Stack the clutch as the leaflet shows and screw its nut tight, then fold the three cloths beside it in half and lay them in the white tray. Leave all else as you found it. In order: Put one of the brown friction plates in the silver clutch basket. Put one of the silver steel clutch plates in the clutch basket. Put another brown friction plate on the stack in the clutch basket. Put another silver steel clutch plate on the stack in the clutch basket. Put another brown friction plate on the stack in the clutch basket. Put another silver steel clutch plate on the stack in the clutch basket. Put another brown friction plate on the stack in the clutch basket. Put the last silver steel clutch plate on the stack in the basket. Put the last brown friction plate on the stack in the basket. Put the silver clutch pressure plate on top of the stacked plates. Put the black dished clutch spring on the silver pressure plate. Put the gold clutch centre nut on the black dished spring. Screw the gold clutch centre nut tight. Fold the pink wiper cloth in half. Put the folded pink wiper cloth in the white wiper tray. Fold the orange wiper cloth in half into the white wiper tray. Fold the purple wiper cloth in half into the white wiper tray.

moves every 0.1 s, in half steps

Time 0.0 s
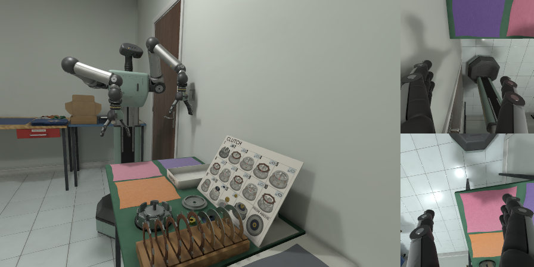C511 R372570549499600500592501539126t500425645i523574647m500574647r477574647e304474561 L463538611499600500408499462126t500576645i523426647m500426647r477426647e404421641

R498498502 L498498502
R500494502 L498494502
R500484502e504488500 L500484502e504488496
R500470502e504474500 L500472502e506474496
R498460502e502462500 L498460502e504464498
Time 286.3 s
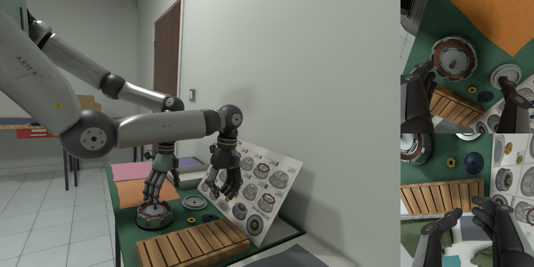C511 R516576395500600500589500546017t500482645i523517647m500517646r477517647e440525346 L469591422500600501553499585122t500571644i523431647m500431646r477431647e409500456

L556496547e535456476
L556502547
L550506542
L531506526
L513506513
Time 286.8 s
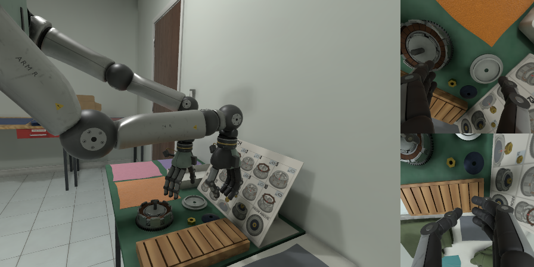C511 R516576395500600500589500546017t500482645i523517647m500517646r477517647e440525346 L483592433500600500553500585122t500571644i523431647m500431646r477431647e417491446

R496498498 L506506510
L508504510
L506504508
L514498507500500496500
L530492509500500490500e508496464
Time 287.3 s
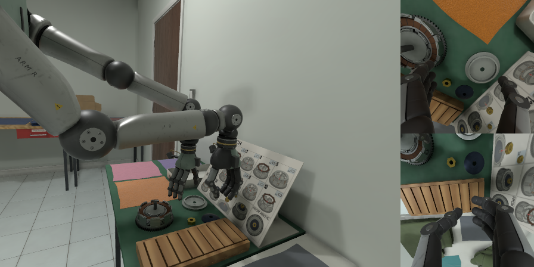C511 R516576395500600500589500546017t500482645i523517647m500517646r477517647e440525345 L487594436501600500553499585122t500571645i523431647m500431646r477431647e420490438

L523496511502500494500e505500474
L491514510500500504500e501502482
L487520511500500506500e500504494
L503518514e492514506
L515516515
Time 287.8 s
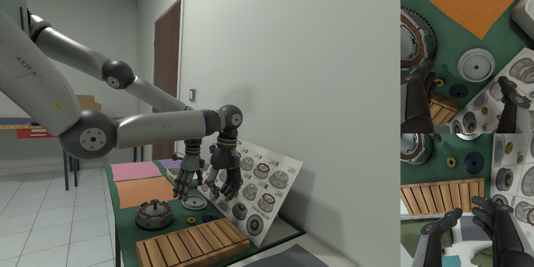C511 R516576395500600500589500546017t500482645i523517647m500517646r477517647e440525345 L491597439501600501553499585122t500571645i523431647m500431646r477431647e420491434

L517516517
L517512517
L513508513
L504504508502500498500e493526476
Le497516480
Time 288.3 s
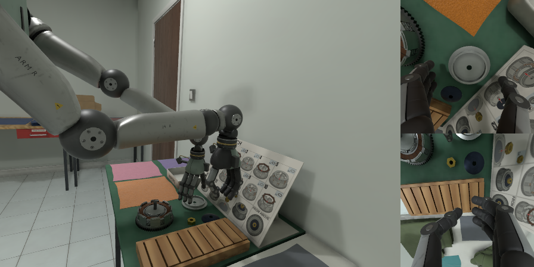C511 R516576395500600500589500546017t500482645i523517647m500517646r477517647e440525345 L495602443500600500553500585122t500571645i523431647m500431646r477431647e417499433

L496494500502500498500
hold
hold
hold
hold
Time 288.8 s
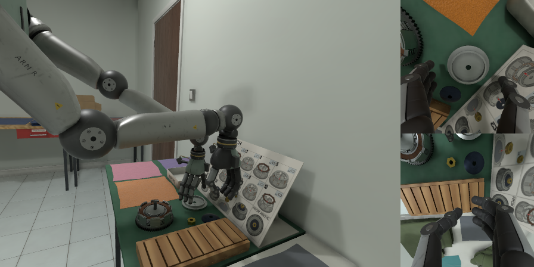C511 R516576395500600500589500546017t500482645i523517647m500517646r477517647e440525345 L496602443500600500553500585122t500571645i523431647m500431646r477431647e416499431

R498500500 Le488526499
R498508500e504506504 Le476550497
R496516500e504514504 L490494500e476556497
R496522500e504520504 Le482552499
R498528500e506526504 Le486552499
